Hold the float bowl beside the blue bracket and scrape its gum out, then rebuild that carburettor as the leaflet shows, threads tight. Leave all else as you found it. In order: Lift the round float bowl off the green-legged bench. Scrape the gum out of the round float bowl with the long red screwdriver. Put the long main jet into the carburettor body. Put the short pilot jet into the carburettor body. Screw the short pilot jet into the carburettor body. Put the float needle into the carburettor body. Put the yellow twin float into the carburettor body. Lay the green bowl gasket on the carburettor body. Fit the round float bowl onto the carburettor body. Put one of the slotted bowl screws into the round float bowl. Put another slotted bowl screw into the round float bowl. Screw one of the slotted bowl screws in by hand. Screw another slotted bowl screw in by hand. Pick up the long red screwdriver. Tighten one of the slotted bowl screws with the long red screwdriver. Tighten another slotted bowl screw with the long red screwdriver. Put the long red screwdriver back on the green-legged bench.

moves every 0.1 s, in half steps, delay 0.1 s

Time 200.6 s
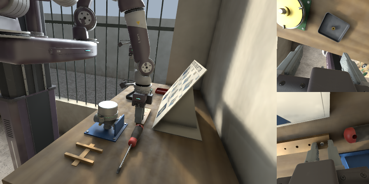C518 R508577383500600500472500404008e480457378 L496539471500600500486500401090e468417463

hold
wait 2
R497494501
R497486501
R498480499
R498476499
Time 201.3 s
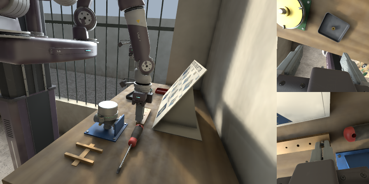C518 R508575384500600500472500404008e479455378 L496539471500600500486500401090e468417463

R497480498
R497484498
R497482498500490500500
R497474498500476500500
R493460495500456500500
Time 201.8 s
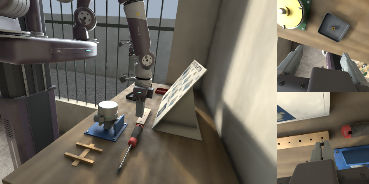C518 R508569383500600500481500402008e478450378 L496539471500600500486500401090e468417463

R487450491500440500500
R480442486500428500500
R474438482500420500500
R467440474498418499500
R457446468497422501500
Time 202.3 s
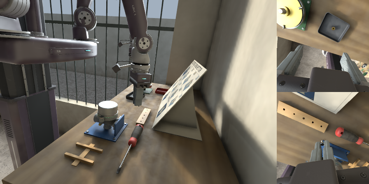C518 R502554379501600501547500412008e471435374 L496539471500600500486500401090e468418463

R447456463499422502500
R441468459499422502500
R435482453499426502500
R431492449499428502500
R434500454500434500500
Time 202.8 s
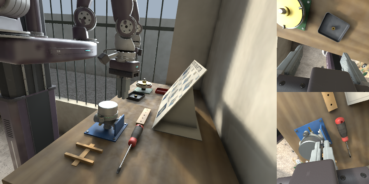C518 R486547368500600501594500465008e464424367 L496539471500600500486500401090e468418463

R443506460498444499500
R452508467498460499500
R466508476499476502500
R479506485
R489506492500498500500
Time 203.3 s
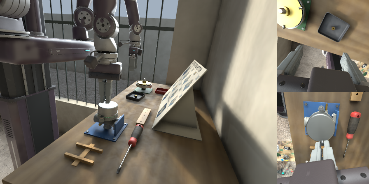C518 R475549361499600500600501496008e463423361 L496538471500600500486500401090e468418463

R495504497
hold
hold
R492502490
R489506480
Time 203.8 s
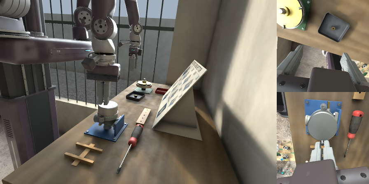C518 R475550359500600500600500496008e464424360 L496538471500600500486500401090e468418463

R492516480
R493524485
R496526492
R498524499
R497518501
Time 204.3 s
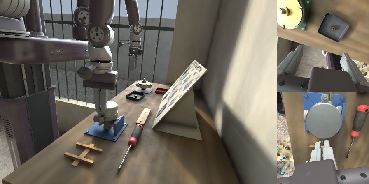C518 R474556356500600500600500496008e468430357 L496538470500600500485500401090e468418463

R497512501
R498506499
hold
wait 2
R496500499
R496502499
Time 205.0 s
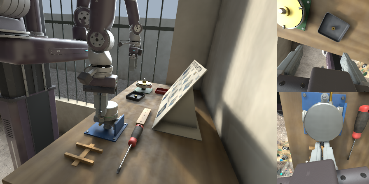C518 R474558356500600500600500496008e469432357 L496538471500600500486500401090e468418463

R496504499
R498504499
hold
hold
hold
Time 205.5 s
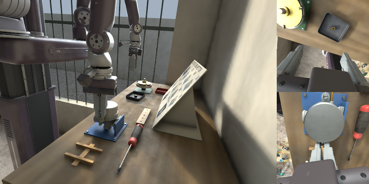C518 R473559356500600500600500496008e470433357 L496538471500600500486500401090e468418463

R497502501
R498506499
R498508499
R498510499
hold
R498510499
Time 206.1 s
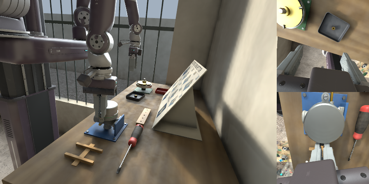C518 R473559356500600500600500496008e470433357 L495539471500600500486500401090e468418463

hold
hold
R497500498
R497492498
R498490499
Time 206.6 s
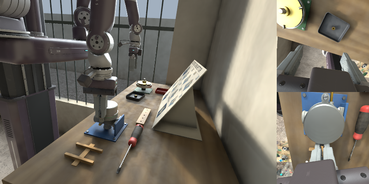C518 R473559356500600500600500496008e470433357 L496539471500600500486500401090e468418463

R499494502
hold
R497500501
R498500499
hold
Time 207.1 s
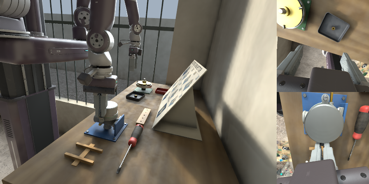C518 R474559357500600500600500496008e469432357 L496538471500600500486500401090e468418463

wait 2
R497502501
R497504501
R498502499
hold
R498500499
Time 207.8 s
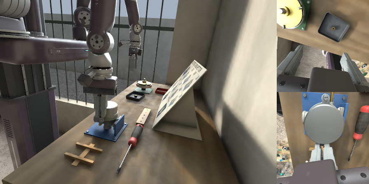C518 R474559357500600500600500496008e470433357 L496538471500600500486500401090e468418463

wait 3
R498500499
R498502499
hold
hold
R497500501
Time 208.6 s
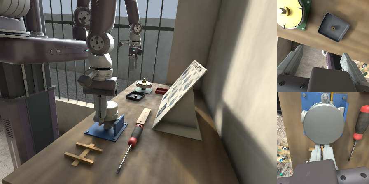C518 R474560357500600500600500496008e470433357 L496538471500600500486500401090e468418463

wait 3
R498502499
R498504499
R498506499
hold
R496502499
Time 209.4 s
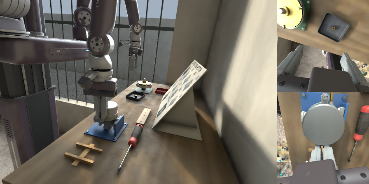C518 R474561357500600500600500496008e471435357 L496538471500600500486500401090e468418463

hold
hold
R496498499
R496496499
R497496501
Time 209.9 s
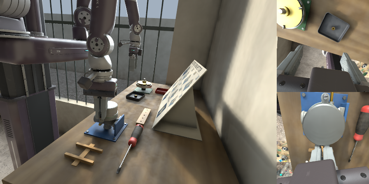C518 R474561357500600500600500496008e471434357 L496539471500600500485500401090e468418463

hold
R497500501
hold
R497502501
R497504501
hold
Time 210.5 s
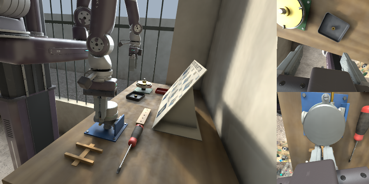C518 R473561357500600500600500496008e471435357 L496538471500600500486500401090e468417463

hold
R498500499
R498496499
hold
hold
R499500502
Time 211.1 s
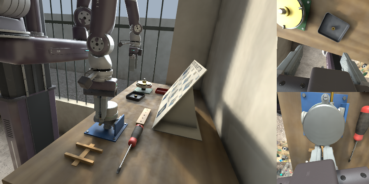C518 R473561357500600500600500496008e471434357 L496538471500600500486500401090e468418463

R500502500
hold
hold
hold
R497500501
hold
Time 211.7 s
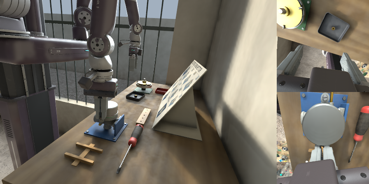C518 R474561357500600500600500496008e471435357 L496538471500600500486500401090e468418463

hold
R498500499
hold
hold
hold
R498500499
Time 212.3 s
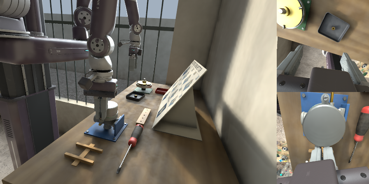C518 R474561357500600500600500496008e471435357 L496538471500600500486500401090e468418463

hold
R498500499
R498500499500504500500
R496500499500526500500
R493500500500550500500
R493500500500562500500
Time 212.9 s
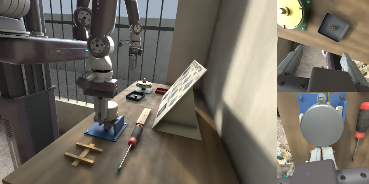C518 R473561357500600500597500477008e471435357 L496539471500600500486500401090e468418463

R493500500500560500500
R494494501500536500500
R496490499500512500500
R498492499
R498496499
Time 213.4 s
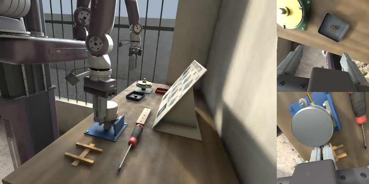C518 R473560357500600500587500450008e470434358 L496538471500600500486500401090e468418463

hold
hold
R501498498500470500500
R501498498500442500500
R503498499500432500500
R503500499501436498500
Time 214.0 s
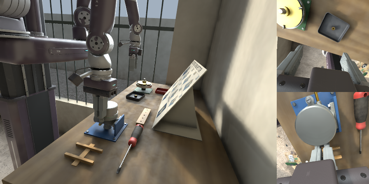C518 R473560357499600500597501476008e470434358 L496538471500600500486500401090e468418463

R501502498501460498500
hold
R498502499
R497504501
hold
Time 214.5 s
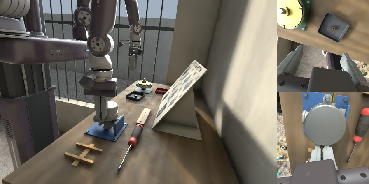C518 R474561357500600501600500500008e471435357 L496538471500600500486500401090e468418463

hold
R498498499
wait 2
R498500499
hold
R498502499
hold
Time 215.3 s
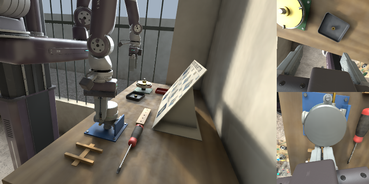C518 R474561357500600501600500500008e471435357 L496538471500600500486500401090e468418463

hold
R497502498498530499500
R494502498500562500500
R493502500500574500500
R493502500500568500500
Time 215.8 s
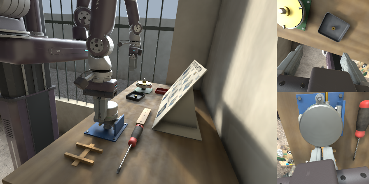C518 R473561357500600500596500471008e471435357 L496539471500600500485500401090e468418463

R493502500500544500500
hold
hold
hold
R497496498
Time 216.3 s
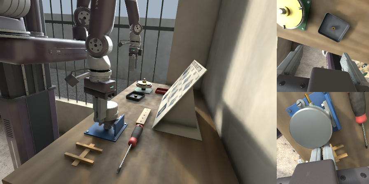C518 R473561357500600500585500447008e471435357 L496539471500600500485500401090e468418463

R497492498
R497492498
hold
R497498501
hold
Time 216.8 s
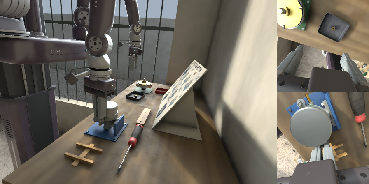C518 R472560357500600500585500447008e470434357 L496538471500600500486500401090e468418463

hold
hold
R499498497500472500500
R502498497500442500500
R504500498500432500500
R503500499500436500500
